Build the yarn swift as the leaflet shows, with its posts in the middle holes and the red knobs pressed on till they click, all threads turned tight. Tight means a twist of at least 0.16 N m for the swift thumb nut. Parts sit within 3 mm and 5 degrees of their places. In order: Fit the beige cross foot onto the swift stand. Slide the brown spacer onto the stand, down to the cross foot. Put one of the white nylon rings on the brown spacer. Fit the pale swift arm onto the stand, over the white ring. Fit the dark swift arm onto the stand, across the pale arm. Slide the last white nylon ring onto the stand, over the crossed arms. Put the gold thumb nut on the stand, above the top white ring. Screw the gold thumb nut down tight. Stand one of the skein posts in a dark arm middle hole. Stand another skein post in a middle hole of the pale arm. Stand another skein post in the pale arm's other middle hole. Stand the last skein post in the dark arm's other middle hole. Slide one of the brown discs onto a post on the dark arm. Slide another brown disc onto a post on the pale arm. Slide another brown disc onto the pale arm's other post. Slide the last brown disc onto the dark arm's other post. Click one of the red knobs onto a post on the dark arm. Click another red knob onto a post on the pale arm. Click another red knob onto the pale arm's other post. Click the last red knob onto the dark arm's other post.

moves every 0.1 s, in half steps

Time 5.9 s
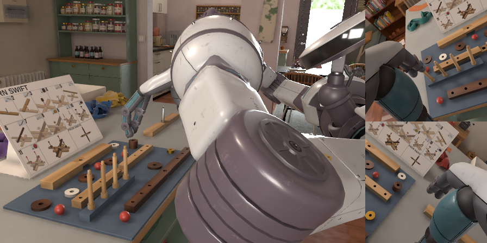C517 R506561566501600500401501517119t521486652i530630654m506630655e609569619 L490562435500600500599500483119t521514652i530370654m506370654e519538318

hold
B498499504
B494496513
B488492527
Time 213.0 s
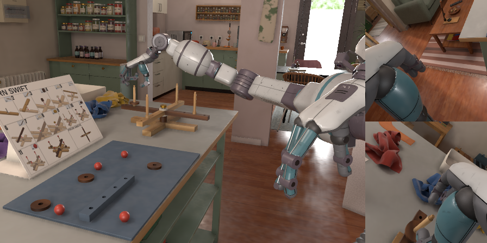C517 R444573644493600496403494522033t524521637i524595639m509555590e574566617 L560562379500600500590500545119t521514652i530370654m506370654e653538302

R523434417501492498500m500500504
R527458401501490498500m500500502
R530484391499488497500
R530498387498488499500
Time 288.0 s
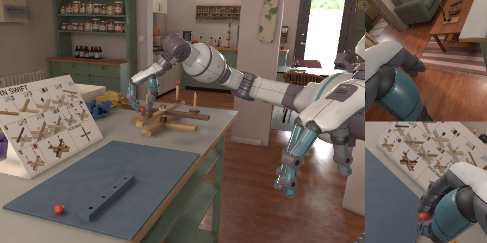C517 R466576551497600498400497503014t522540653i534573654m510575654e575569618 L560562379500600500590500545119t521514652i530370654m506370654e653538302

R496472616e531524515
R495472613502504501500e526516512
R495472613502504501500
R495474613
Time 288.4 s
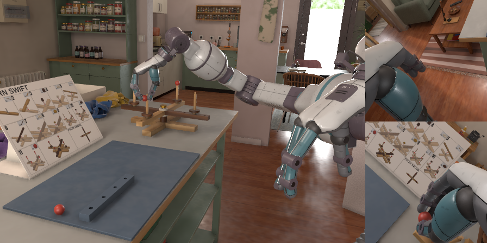C517 R465571574497600499400497506014t522540653i534573654m510575654e581574620 L560562379500600500590500545119t521514652i530370654m506370654e653539302

R495474609
R496484596
R498498567
R499510540
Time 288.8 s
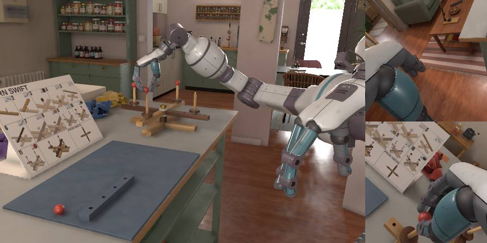C517 R464567594496600499400497506014t522540653i534573654m510575654e583576621 L560562379499600500590500545119t521514652i530370654m506370654e653538302

R499512515
hold
R500500500
R500498500500502500500
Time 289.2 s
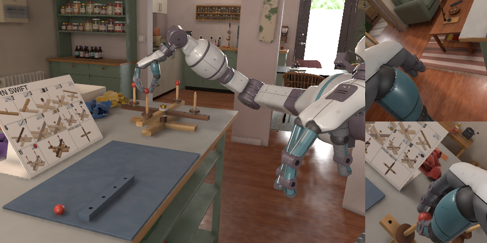C517 R464569596496600499400496507014t522540653i534573654m510575654e584577621 L560562379500600500590500545119t521514652i530370654m506370654e653538302

hold
hold
R502502501
R504504502
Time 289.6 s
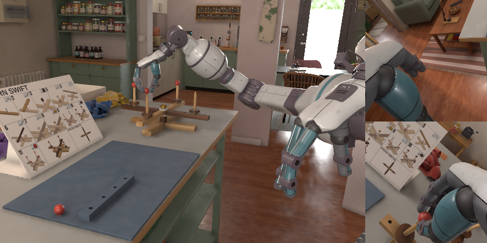C517 R464569596496600499400497507014t522540653i534573654m510575654e584577621 L560562379500600500590500545119t521514652i530370654m506370654e653538302

hold
R502502501
R500506500
R500510500
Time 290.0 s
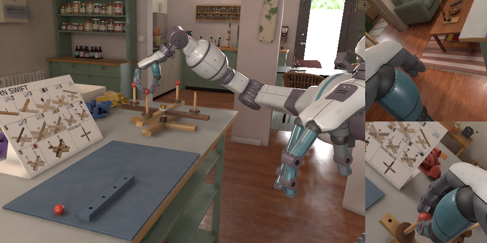C517 R464570596496600499400496507014t522540653i534573654m510575654e585578621 L560562379500600500590500545119t521514652i530370654m506370654e653538302

R500514500
R500514500
R500510500
hold
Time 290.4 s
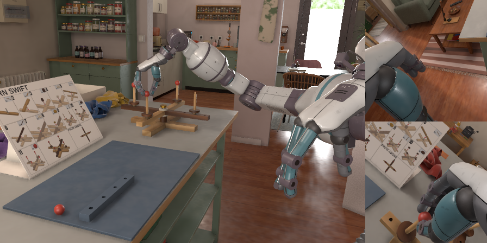C517 R464572596496600499400496507014t522540653i534573654m510575654e586579622 L560562379500600500590500545119t521514652i530370654m506370654e653538302

hold
R498508495504500497500
R494516490509500496500
R493524487511498497500
R495526488509498496500
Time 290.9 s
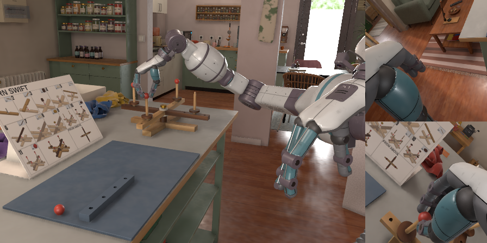C517 R464574595498600504400498507014t522540653i534573654m510575654e585578621 L560562379500600500590500545119t521514652i530370654m506370654e653538302

R498530495506500497500
R498534499
R498534504
R497526505
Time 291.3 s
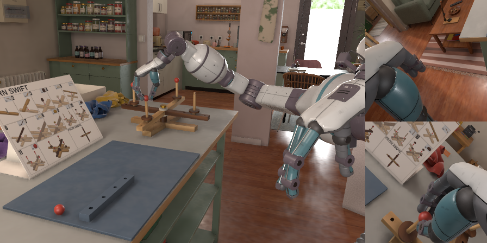C517 R464576593499600507400498507013t522540653i534573654m510574654e585578621 L561562378499600500590501545119t521514652i530370654m506370654e653538302

R496508507
R498492508496500500500
R503482515489500503500
R507480520485500506500
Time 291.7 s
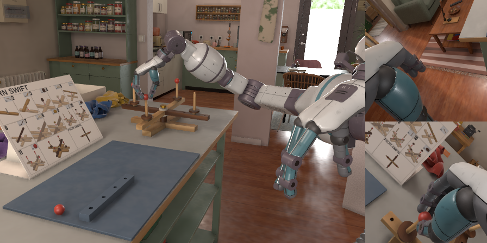C517 R464574595499600504400498507013t522540653i534573654m510575654e584578621 L560562379500600500590500545119t521514652i530370654m506370654e652538302

R506484515
R503492506495500502500
hold
hold
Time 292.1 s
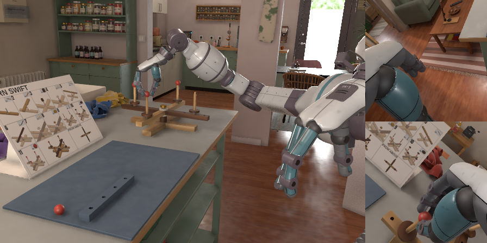C517 R464572596497600499400497507013t522540653i535573654m510575654e585580622 L560562379500600500590500545119t521514652i530370654m506370654e653538302

hold
hold
Rt502522492i497489496m499489495
Rt500504499i500498499m500498499
Rt500499500i500501500m500501500
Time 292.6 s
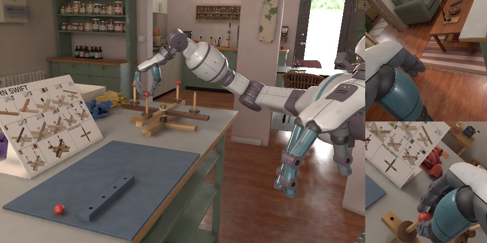C517 R464572596497600499400497507016t522539653i535574654m510576654e585580622 L560562379500600500590500545119t521514652i530370654m506370654e653538302

hold
Ri500501500
Rt500500499i500501500m500501500
Rt500497500i500504500m500504500
Rt500493500i500509500m500509500
Rt499490501i499512500m499511500
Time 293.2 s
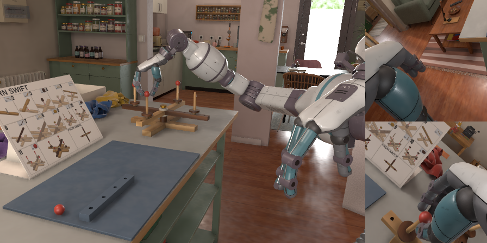C517 R464572596497600499400497507025t522535653i535580655m510581655e585580622 L560562379500600500590500545119t521514652i530370654m506370654e653538302

Rt499494500i499508500m499507500
Ri499503500
hold
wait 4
R498492495
